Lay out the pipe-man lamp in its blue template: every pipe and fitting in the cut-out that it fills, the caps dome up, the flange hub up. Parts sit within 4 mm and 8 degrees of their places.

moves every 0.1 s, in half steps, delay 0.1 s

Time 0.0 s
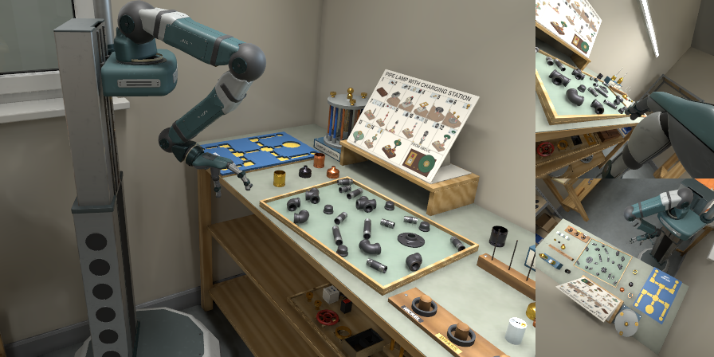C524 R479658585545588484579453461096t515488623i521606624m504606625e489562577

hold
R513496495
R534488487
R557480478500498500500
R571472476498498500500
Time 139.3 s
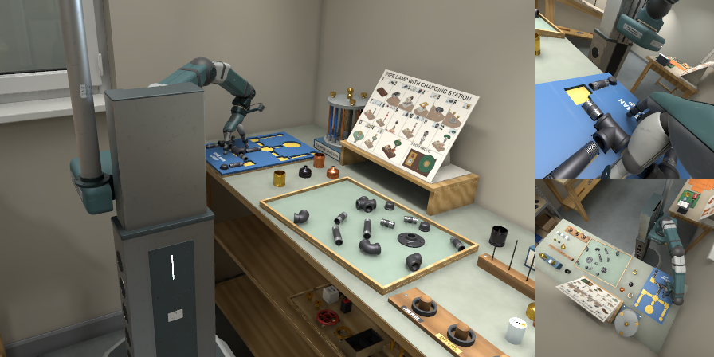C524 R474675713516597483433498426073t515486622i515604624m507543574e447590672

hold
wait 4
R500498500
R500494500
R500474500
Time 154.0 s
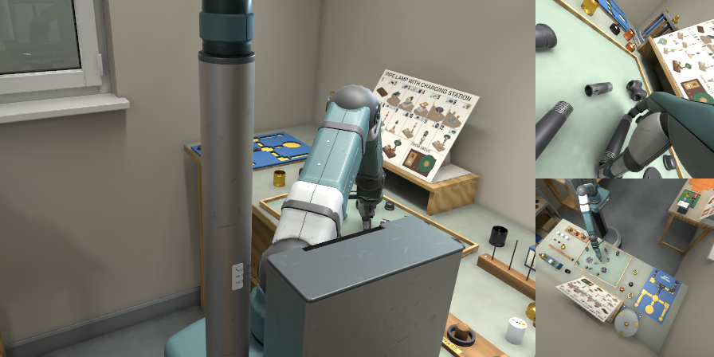C524 R578675566515599497521500598055t516498625i515593625m507544567e542564479

R496450501501504504500i502463497m500500497
R493446504502510509500
R488454508506518513500
R482466510507524517500m500501499
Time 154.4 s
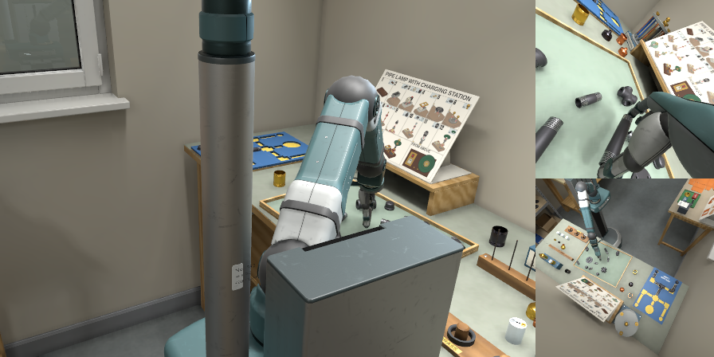C524 R577665567510599498526500597055t516498625i515593625m507544564e541559476

R481478512507526520500
R482486510507526520500
R482492510509526519500
R482494510509526519500
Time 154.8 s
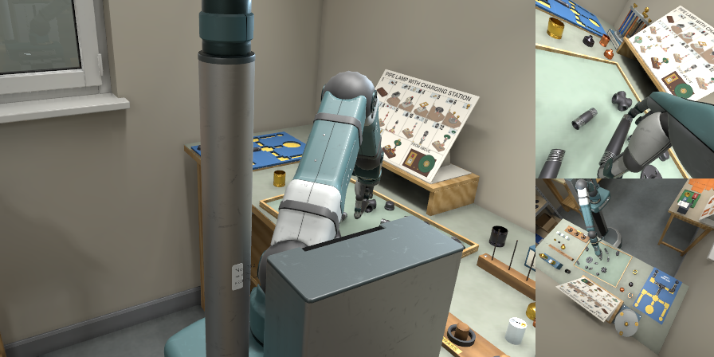C524 R572661569496600503544499590056t516498625i515593625m507545563e539556475

R481496512507526520500
R482498510507522517500
R490500504504512510500
hold
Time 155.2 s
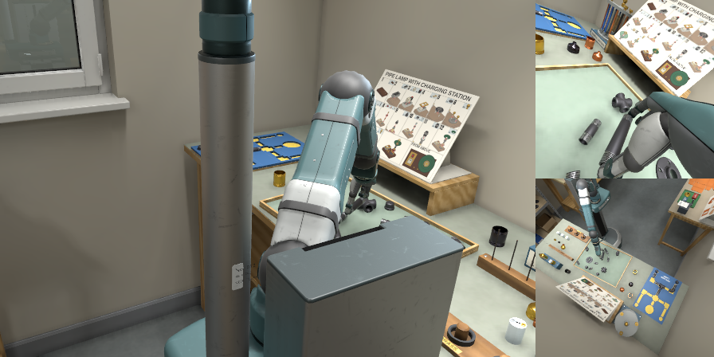C524 R568660572484598510558501581056t516498625i515593625m507545563e538556475

R500500500
hold
hold
B504500500
Rt500538499 B510500500
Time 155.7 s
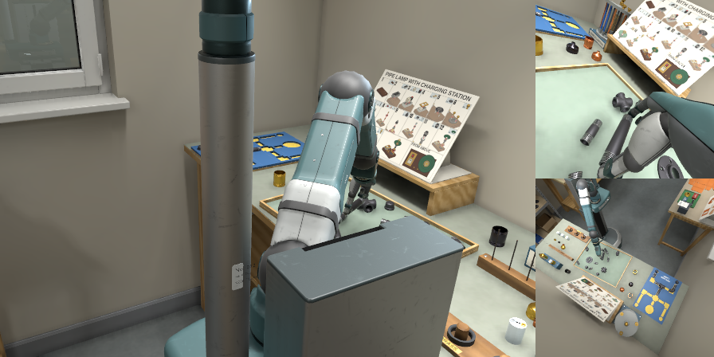C524 R568660572483598510559502581056t516498625i515593625m507545563e538556475

B516500500
B522500500
B528500499
B534500499
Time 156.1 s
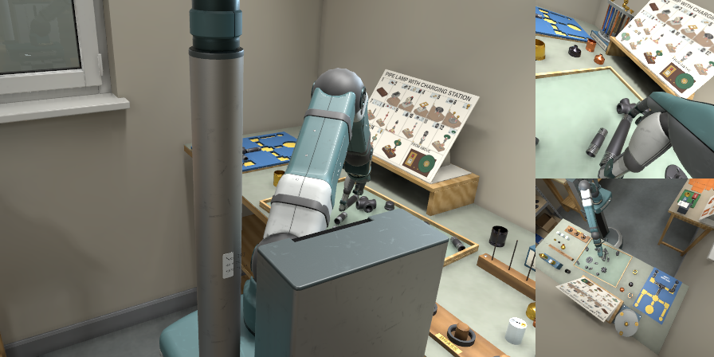C524 R565660578483598510559502581056t514497625i515592625m507545563e535556481

B539500500
B544500500
B549500500
B554500500
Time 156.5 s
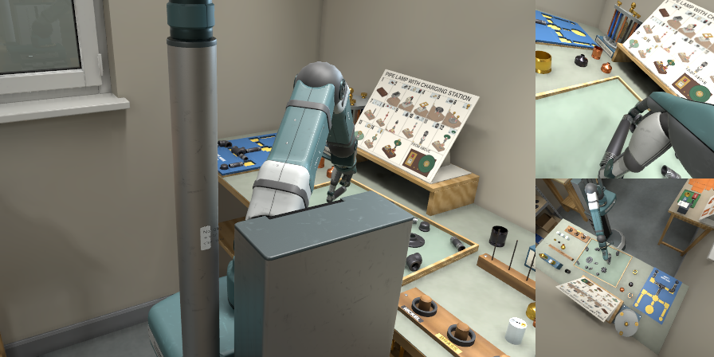C524 R557660593483598510559502581056t514497625i515592625m507545563e527556495

B558500500
B561500500
Rt503538499 B565500499
B568500499
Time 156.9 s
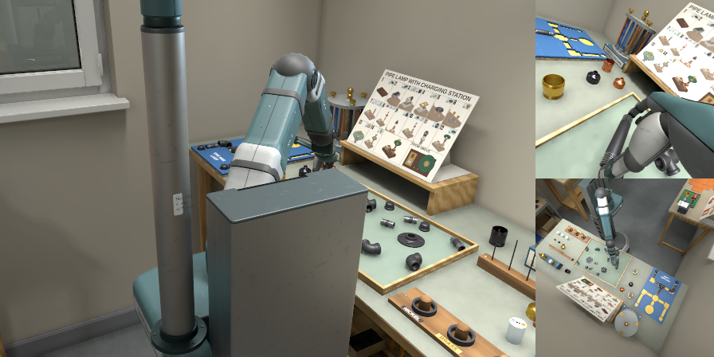C524 R545660615483598510559502581056t514497625i515592625m507545563e515556516

B570500499
B572500500
B574500500
B576500500
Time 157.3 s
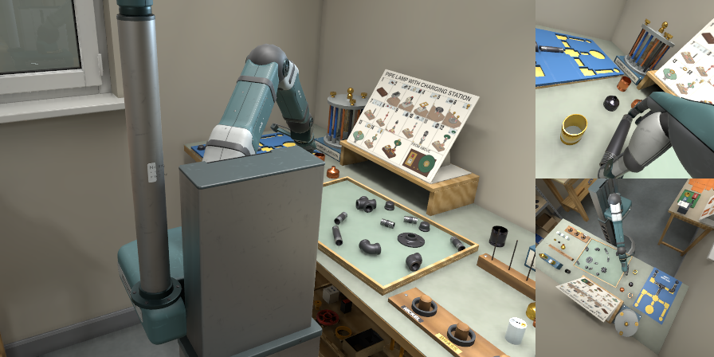C524 R530660641483598510559502581056t515497625i515592625m507545563e501556542

B576500499
B575500499
B575500499
B574500500
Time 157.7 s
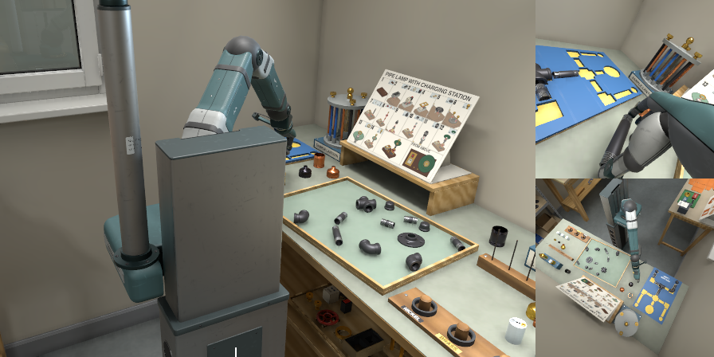C524 R515660670483598510559502581056t515497625i515592625m507545563e486556570

B573500500
B571500500
B568500499
B565500499
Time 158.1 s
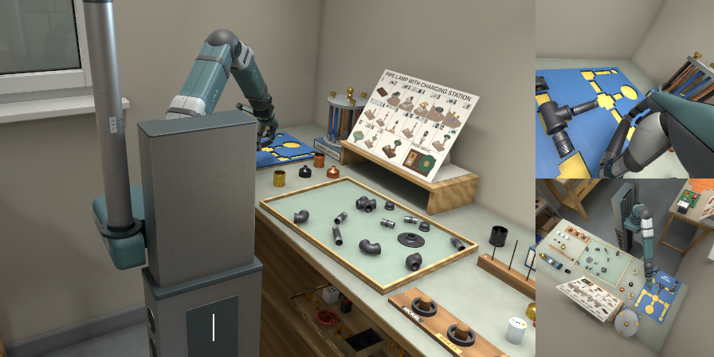C524 R501661697483598510559502581056t515497625i515592625m507545563e471556597

B562500499
B558500500
B553500500
B549500500
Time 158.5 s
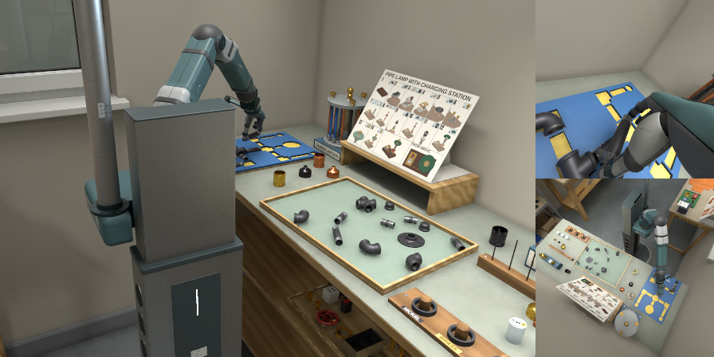C524 R489661719483598510559502581056t515497625i515592625m507545563e459556621

B544500500
B539500500
B534500499
B528500499
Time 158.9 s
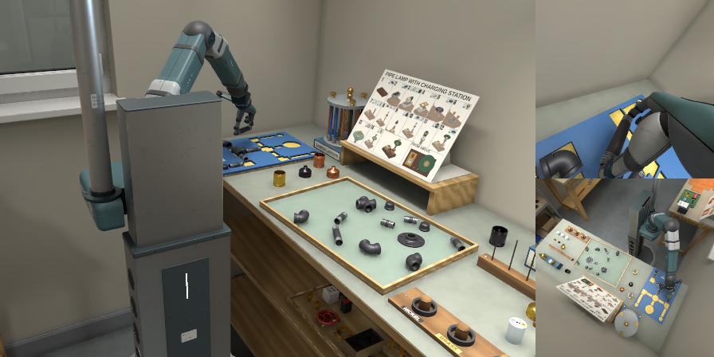C524 R480661735483598510559502581056t515497625i515592625m507545563e449556637

B522500500
B516500500
B510500500
B504500499
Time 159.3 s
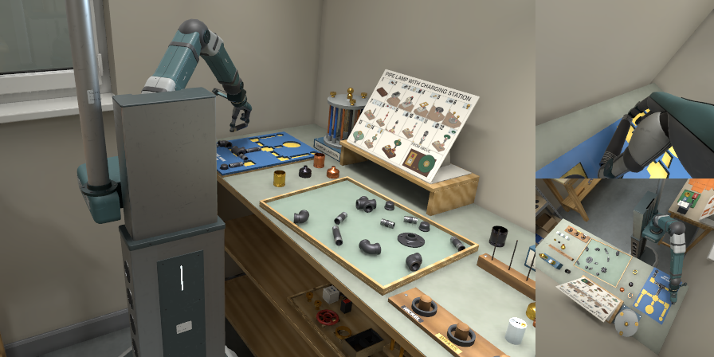C524 R476661743483598510559502580056t515497625i515592625m507545563e445556646

B501500492
B500500477
R501498499 B500500460
B500500446
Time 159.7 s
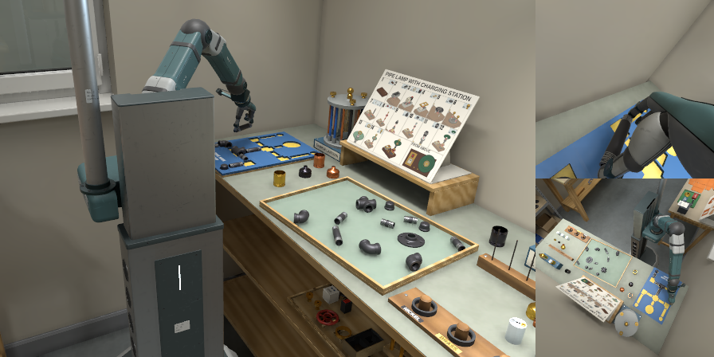C524 R483660741484598511563502578056t515497625i515592625m507545563e446556647

R503498500 B500500436
B500500430
R501500498 B500500429
B500500433
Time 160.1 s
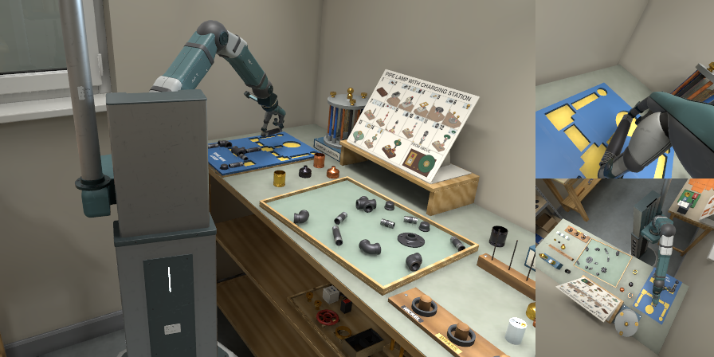C524 R514660727486598513576502564056t515497625i515592625m507545563e459556642

B500500442
R499498502 B500500454
B500500469
R497500501 B500500485
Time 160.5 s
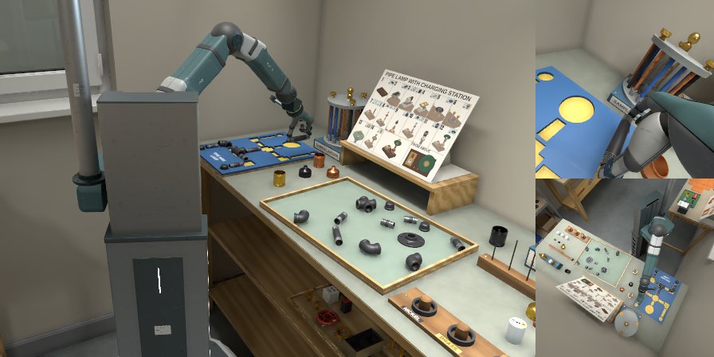C524 R538660712488598515586502551056t515497625i515592625m507545563e471556635

R496500500
R497498501
hold
hold
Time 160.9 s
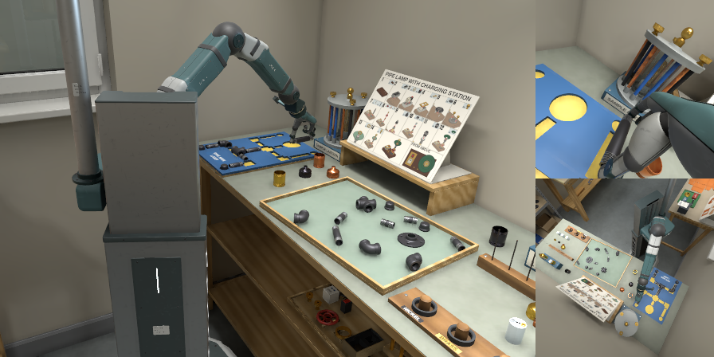C524 R539660710489598516586502550056t515497625i515592625m507545563e472556634

hold
R496524498
R495548496
R497556497
R500548500
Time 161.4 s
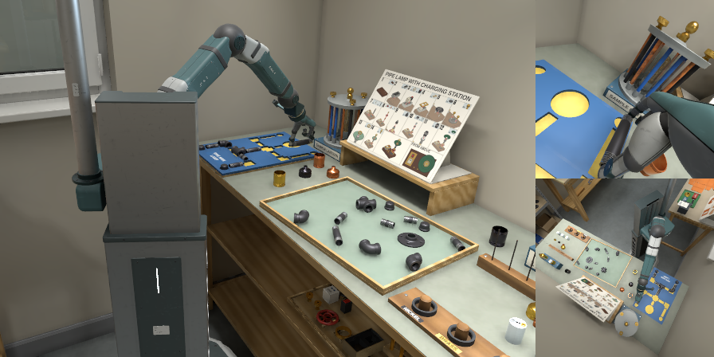C524 R539665710489598516586502550056t515497625i515592625m507545563e473558636

R498538499
R498526499
R500512500
R500504500
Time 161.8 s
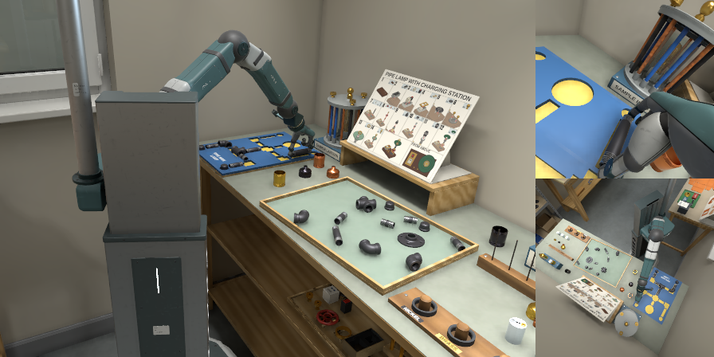C524 R538674710489598516586502550056t515497625i515592625m507545563e476563638

hold
hold
Rt501519501i501481500
Rt500501500i500500501
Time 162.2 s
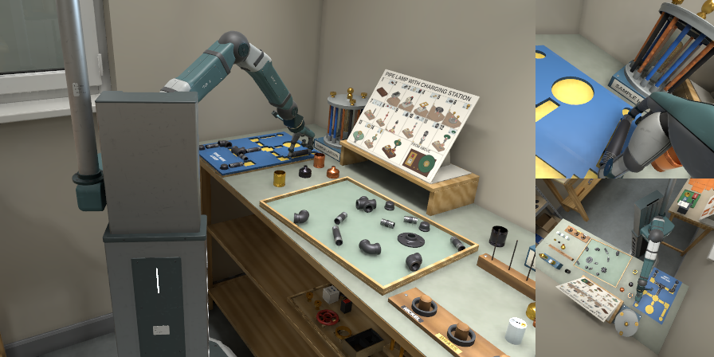C524 R539674710489598516586502550056t515497625i515592625m507545563e476563638

Rt500498500i500502500
Rt500497500i500504500
Rt500493499i500508499m500499503
Rt501493499i501509499m500500506
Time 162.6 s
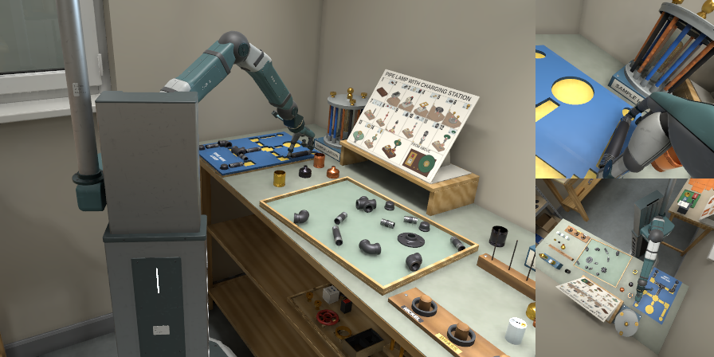C524 R539674710489598516586502550063t515493624i515597625m507545563e476563638

Rt500496499i500506499m500500506
Rt500501500i500501500m500500506
Rm500500505
Rm500499504
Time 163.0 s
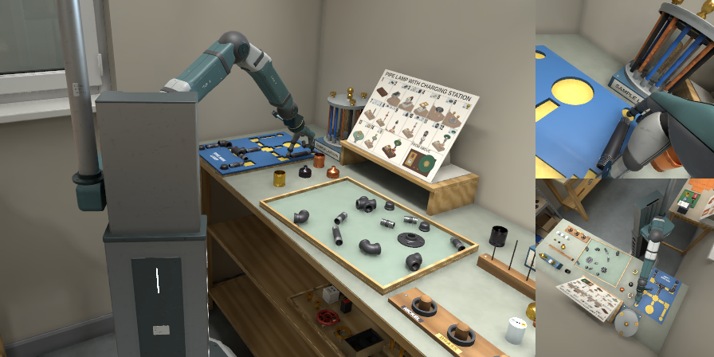C524 R539674710489598516586502550070t515489623i515604624m507544570e476563638

hold
R500498500m500500502
hold
hold
hold
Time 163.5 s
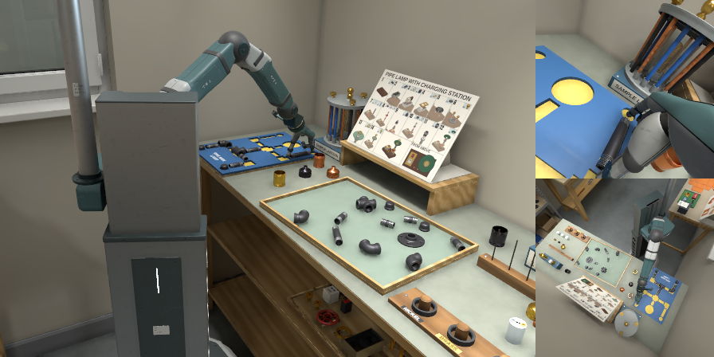C524 R539674710489598516586502550069t515490623i515604624m507544574e476563638

R500498500
hold
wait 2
R500474500t500516501i500488501
R502448496
